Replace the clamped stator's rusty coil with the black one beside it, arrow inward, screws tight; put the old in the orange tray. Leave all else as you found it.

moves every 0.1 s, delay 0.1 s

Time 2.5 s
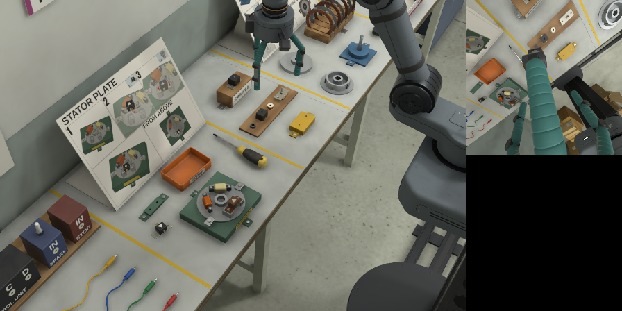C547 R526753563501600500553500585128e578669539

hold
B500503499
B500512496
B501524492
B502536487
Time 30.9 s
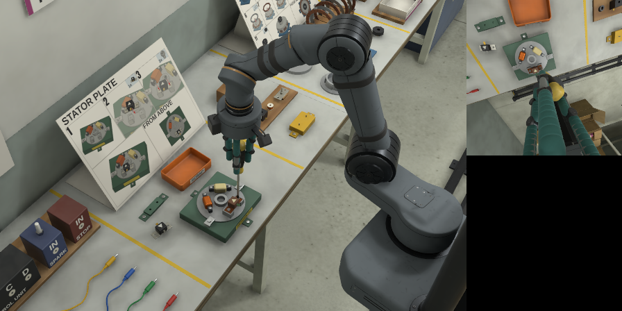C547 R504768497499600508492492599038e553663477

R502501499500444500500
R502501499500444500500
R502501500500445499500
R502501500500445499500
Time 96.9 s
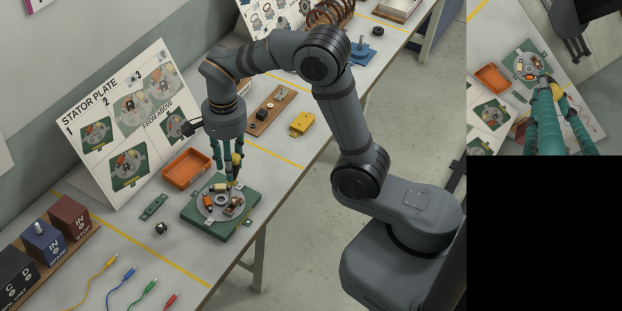C547 R499766490506600495577492437037e541665471

R502500499500551500500
R501504499500532500500
R500507500500508500500
R499505501500478500500
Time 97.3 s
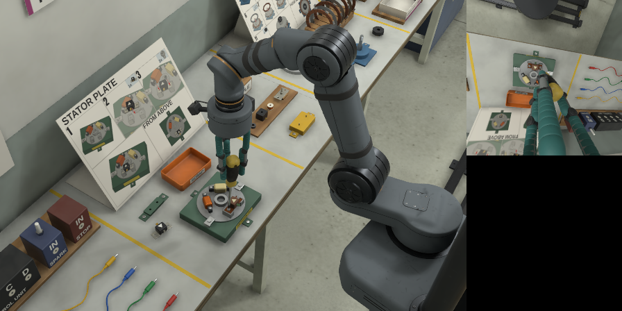C547 R499767489502600492529492405037e542665470

R498502502500455500500
R498502502500446500500
R497502501501444500500
R497502500501443501500
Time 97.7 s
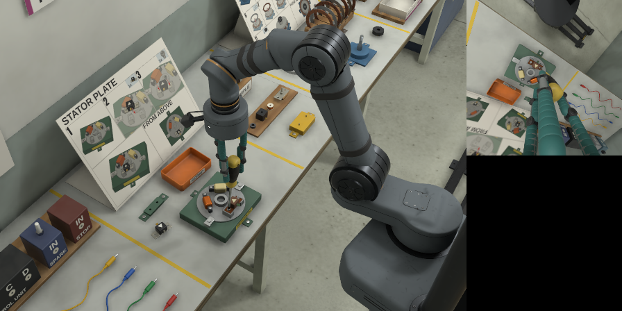C547 R499767490507600494580491440037e540666471

R497502500501443501500
R498502500500443501500
R498502499500444501500
R498502498500444501500
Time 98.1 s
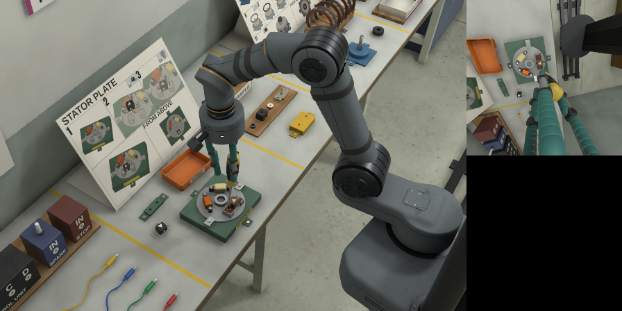C547 R498767490508600501598492519037e540665471

R498502498500443500500
R498502498500443500500
R499502498500443500500
R500502497500443501500
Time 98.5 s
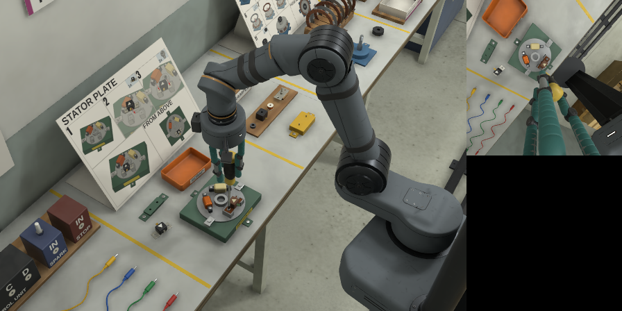C547 R497767489505600507551491585037e544664470

R501502498500443500500
R501501498500444500500
R501501498499444500500
R502501499500443500500
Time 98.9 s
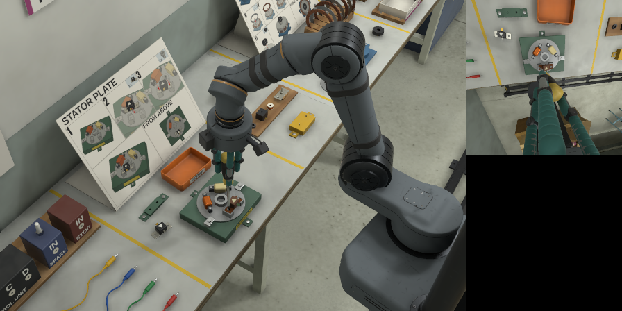C547 R498767488497600508471491595037e550663472

R502501499500443500500
R502501499500444499500
R502501500500445499500
R503501501500445500500
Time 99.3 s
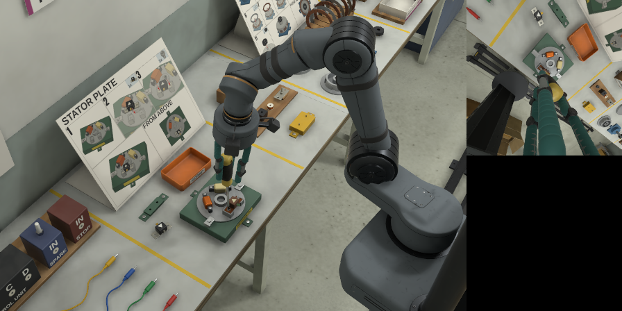C547 R499767488492600503410492542037e554663476

R503501501500444500500
R502501502501444500500
R502501502501448499500
R501501501501467499500
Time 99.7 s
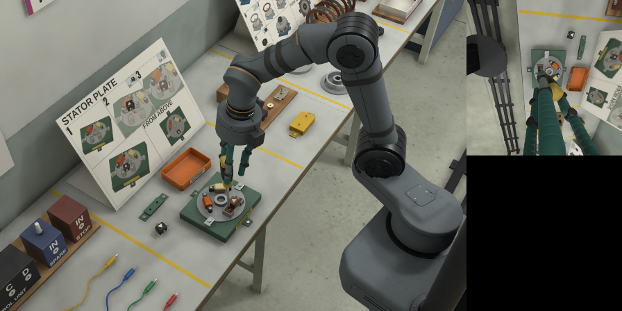C547 R500767488492600496408491462037e555664480

hold
hold
R501501501500500500500
hold
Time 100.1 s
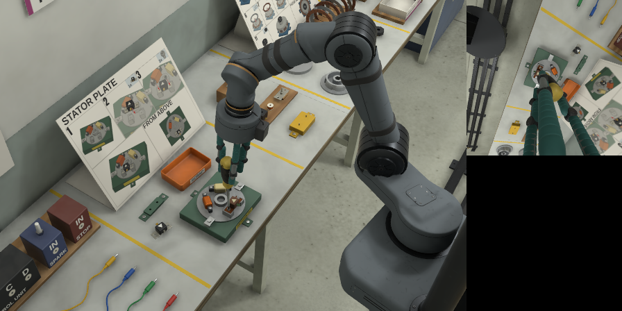C547 R500767488493600495417491445037e555664480

hold
hold
hold
hold
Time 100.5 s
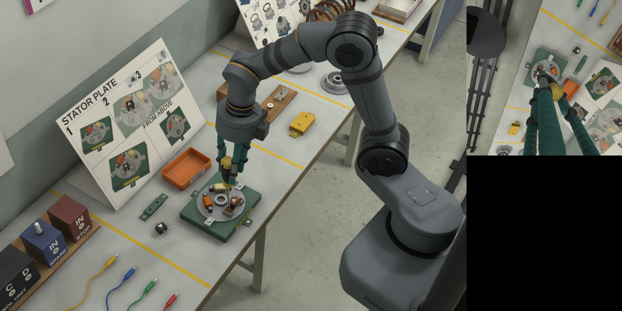C547 R500767489492600495417491445037e555664481

hold
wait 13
R498497499
R497494498500504499500
R496494497500523499500
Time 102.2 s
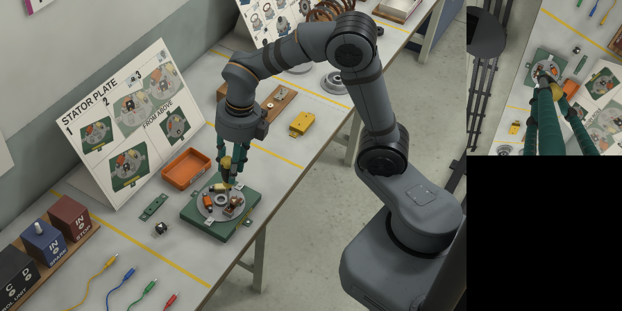C547 R500766488493600495416491446037e555664480

R497497498500544500500
R498499499500553500500
R498500499500554500500
R498500499499555500500
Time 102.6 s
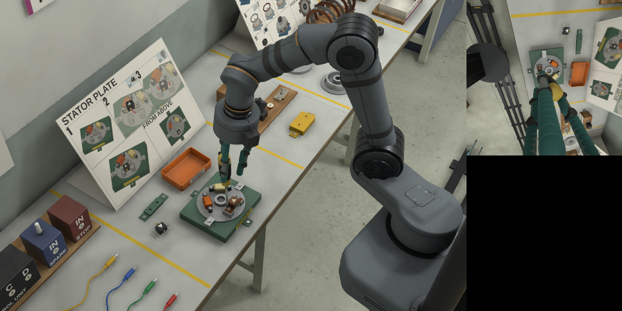C547 R499765488492600501402492515037e555663476

R498500500499555500500
R498500501499555500500
R498500501500555500500
R498500502500555499500
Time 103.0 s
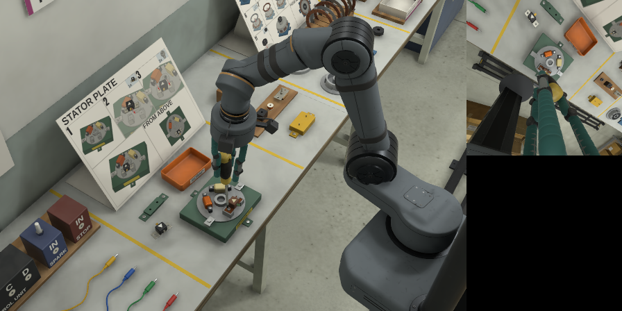C547 R498766488495600506444492583037e551663473

R499500502500555500500
R499500502500555500500
R500500502500555500500
R500500502500555500500
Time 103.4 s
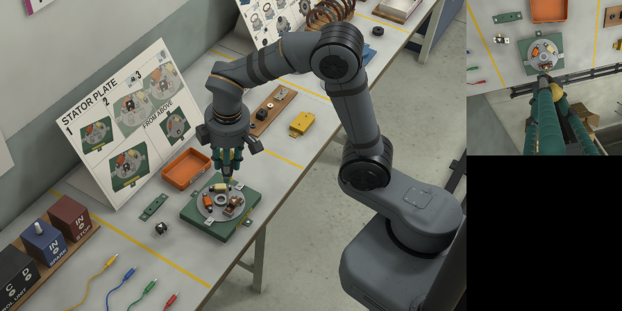C547 R497766489502600507523492597037e546664471

R500500502500555500500
R501500502500555500500
R502500502500555500500
R502500502500555500500
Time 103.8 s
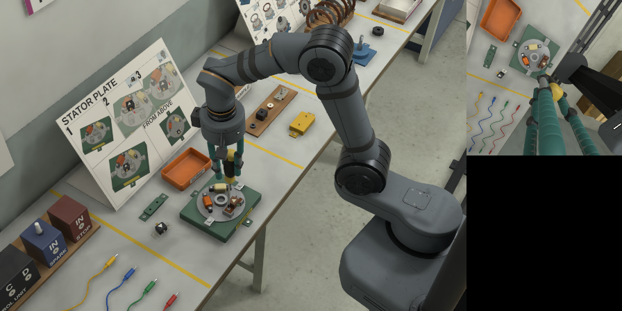C547 R498766490507600503587492548037e542665470

R502500501500554500500
R502500500500554500500
R502499500500555500500
R503499500500555500500
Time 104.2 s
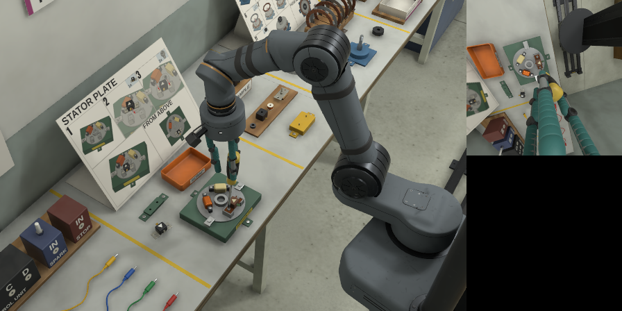C547 R498765490508600497595491469037e540665471

R503500500500555500500
R502500499500555500500
R501500499500551500500
R501503499500532500500
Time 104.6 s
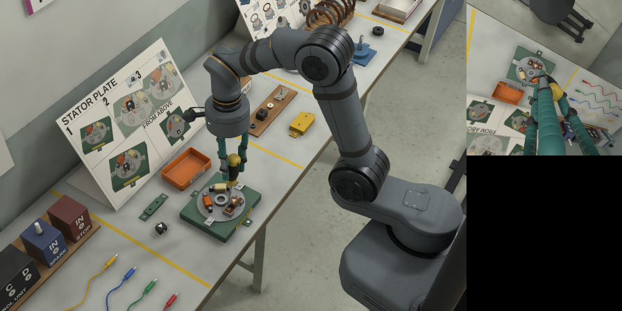C547 R499766490503600492543491410037e542665470

R500507500500507500500
R499506501500478500500
R498502502501455500500
R497502502501446500500
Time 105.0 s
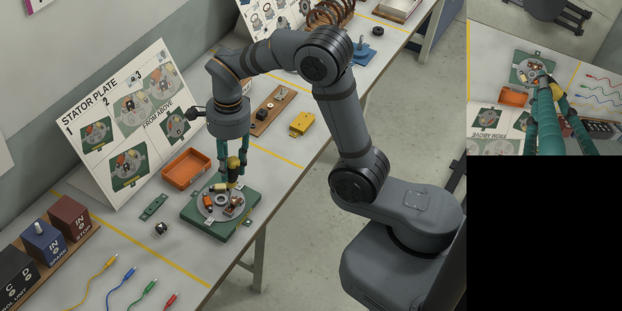C547 R499767490505600493563491423037e540665471

R497502501501444500500
R497502501500443501500
R497502500500443501500
R497502499500444501500
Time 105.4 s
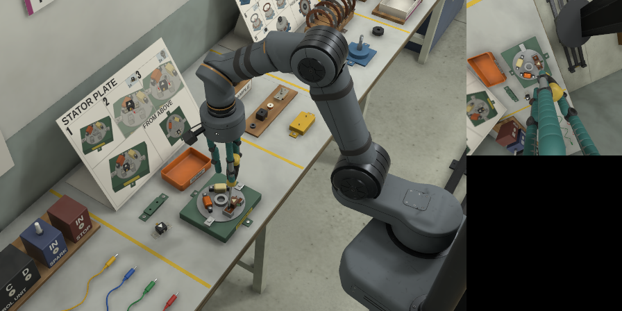C547 R498767490509600499599491494037e539666471

R498502498501444501500
R498502498500443501500
R498502498500443501500
R499502498500443500500
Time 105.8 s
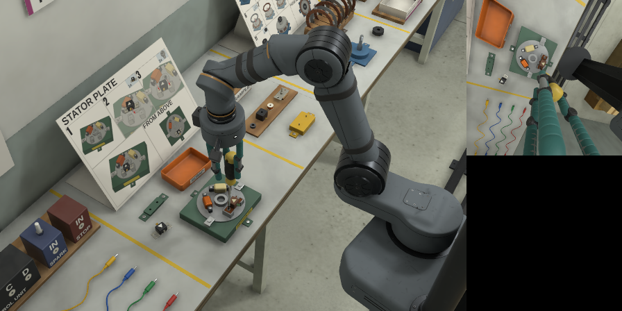C547 R498767489506600506571491570037e542665470

R499502498500443500500
R500501498499444500500
R500501498499444500500
R501501498500443500500
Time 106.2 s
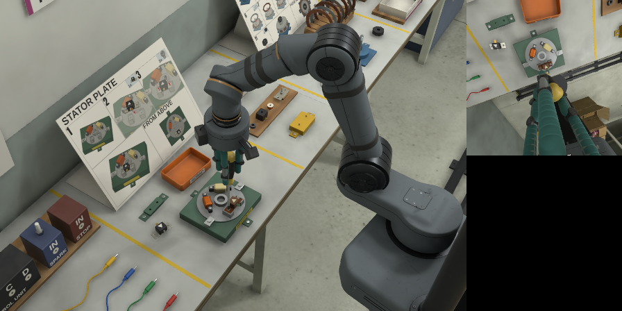C547 R498767488500600508496492600037e547663470

R502501498500443500500
R502501498500444500500
R502501499500445500500
R502501500500445499500
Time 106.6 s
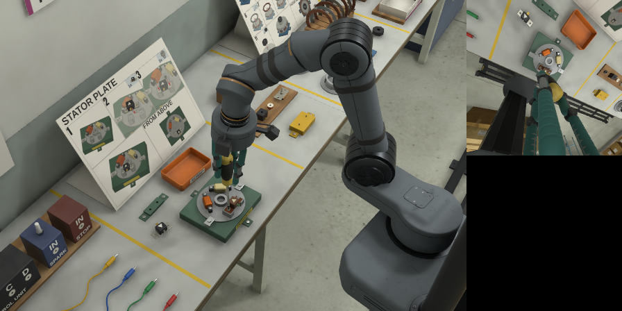C547 R499767488493600506423491563037e553663473

R502501501500444499500
R503501501500444500500
R503501501500445500500
R502501502501445499500
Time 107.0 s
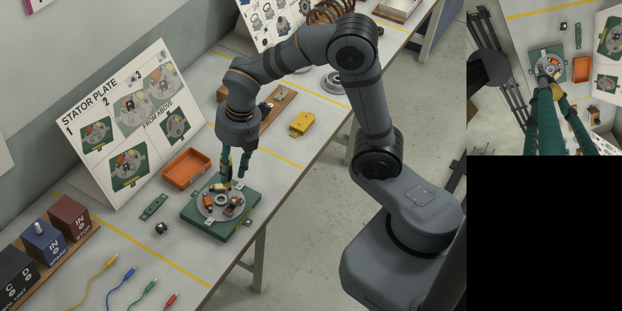C547 R500767488491600498401491486037e555663478

R502501502501448499500
R502501501501467500500
R501501501500488500500
hold
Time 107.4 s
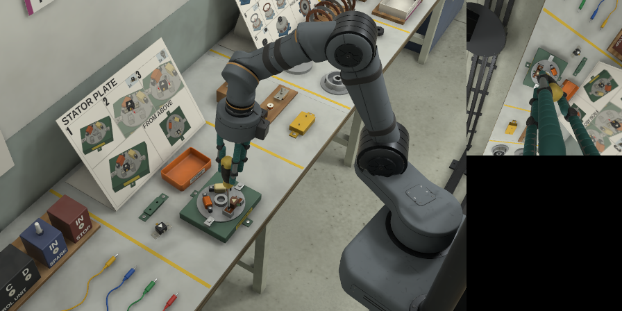C547 R500767489493600495421491440037e555665481

hold
hold
R501501500
hold
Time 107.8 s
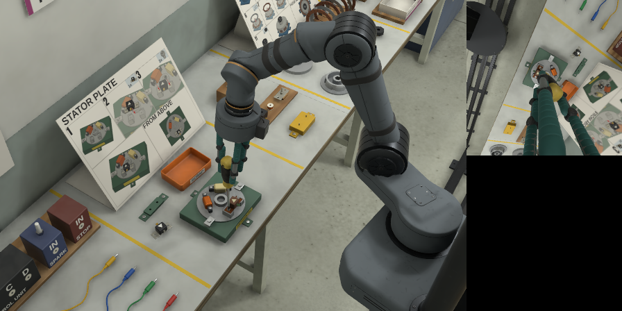C547 R500767489493600494421491440037e555665481

hold
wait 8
R498497499
R497494498500504499500
R496494497500523499500
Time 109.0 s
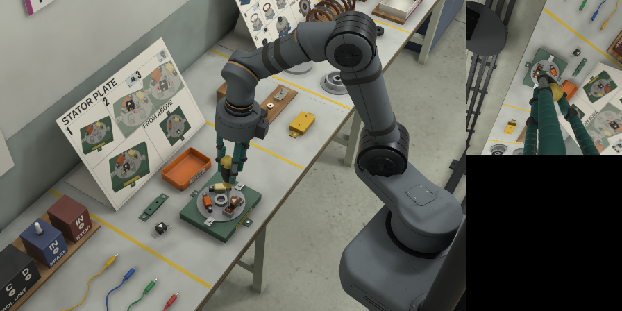C547 R500766488493600494419491442037e555664480

R497497498500543500500
R498499499500553500500
R498500499500555500500
R498500500499555500500
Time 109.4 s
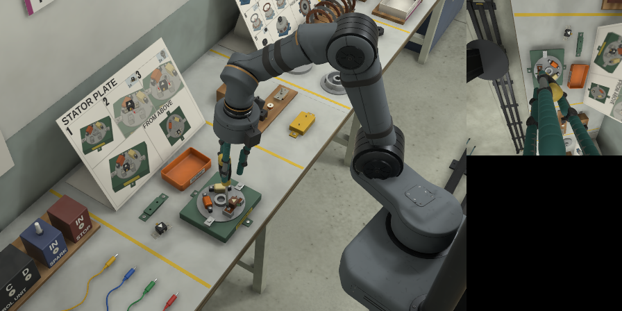C547 R499765488492600501401492510037e555663477

R498500500499555500500
R498500500500555500500
R498500501500555499500
R498500501500555500500
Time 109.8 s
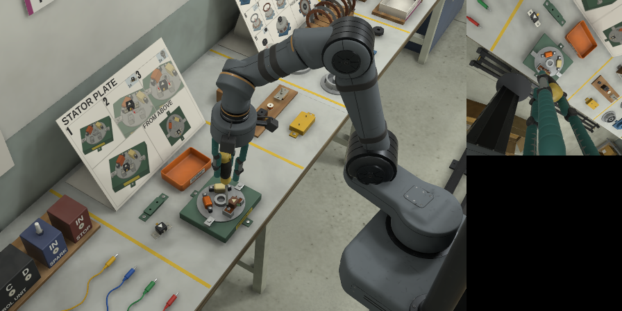C547 R498765488495600506440492579037e551663473

R499500502500555500500
R500500502500555500500
R500500502500555500500
R500500502500555500500
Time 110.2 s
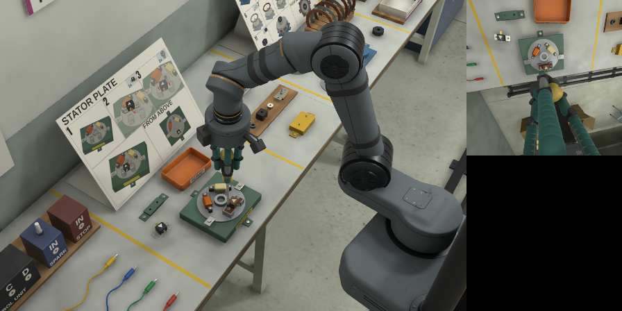C547 R497765489502600508518492598037e546664470

R500500502500555500500
R501500502500555500500
R502500502500554500500
R502500502500554501500
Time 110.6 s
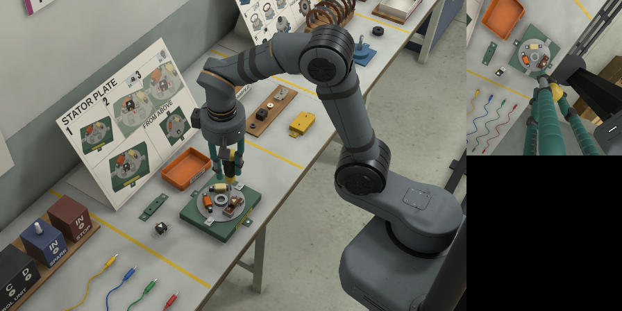C547 R498765490507600504584492554037e542665470

R502500501500555500500
R502499500500555500500
R502500500500555500500
R502500500500555500500
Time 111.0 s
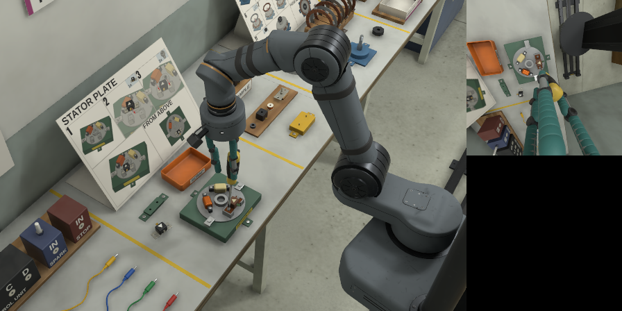C547 R498765490508600498596492475037e541665471

R502500500500555500500
R502500500500554500500
R502500499500551500500
R501503499500532500500
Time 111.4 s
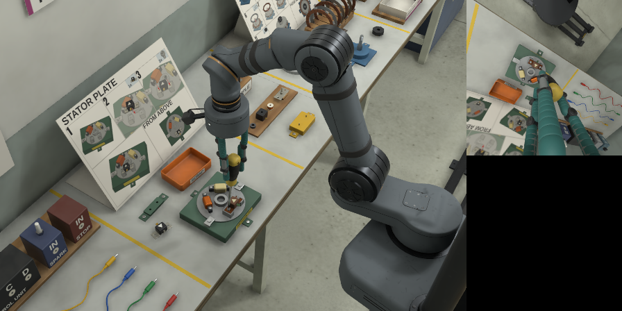C547 R499766490504600492548492413037e542665470

R500506499500507500500
R499505501500478500500
R498502502500456500500
R497502502500446500500
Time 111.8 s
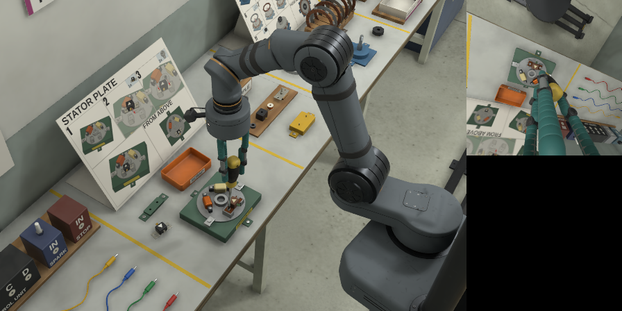C547 R499767490506600493567491426037e540665471

R497502501501444500500
R497502500501443501500
R497502500500443501500
R498502499500444501500
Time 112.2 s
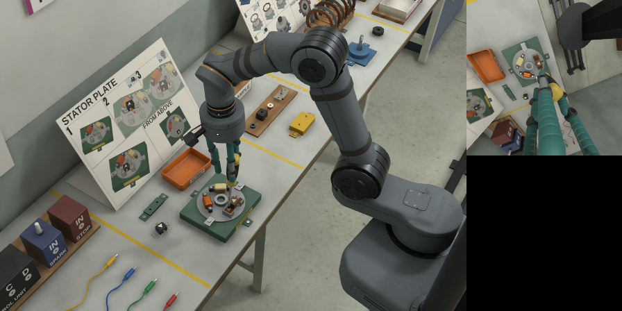C547 R498767490509600500600491500037e539666471

R498502498500444501500
R498502498500443501500
R498502498500443500500
R499502498500444500500
